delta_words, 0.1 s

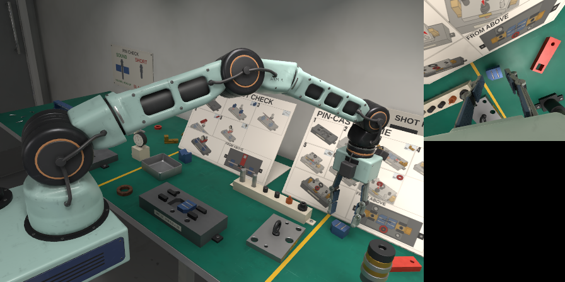R 386 533 728, 0 100 -1, 61 -1 -79, 58. Base. Camera 601, 2 42 91, 100 -5 0

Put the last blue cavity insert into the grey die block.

R left 1 away 1 tipaway 0
